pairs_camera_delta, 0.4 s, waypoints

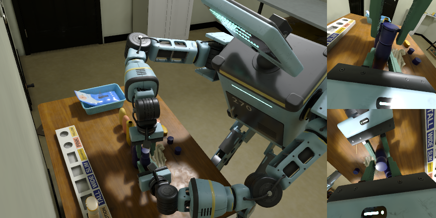R -66 162 1015, -7 78 63, -96 13 -26, 38. L -71 207 1055, -40 -39 83, 92 -19 35, 35. Base. Camera 1598, 7 -78 -62

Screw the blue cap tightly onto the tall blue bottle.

R: position x=+0 y=+1 z=+0 rotation rx=+3.4 ry=-39.9 rz=-32.0 | L: position x=+0 y=+0 z=+0 grip=-34
